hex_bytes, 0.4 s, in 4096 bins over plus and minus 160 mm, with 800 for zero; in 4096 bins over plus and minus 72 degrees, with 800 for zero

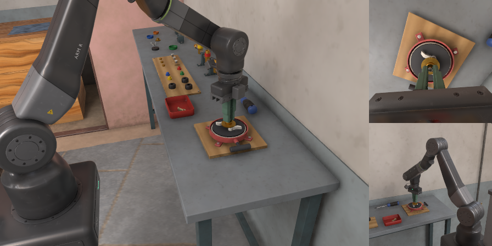R 107 467 762, 0 100 0, 76 0 65, 10. Base. Camera 542, -3 53 84, 100 6 0

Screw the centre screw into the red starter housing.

7FD7FB802805806D94EEB800800800
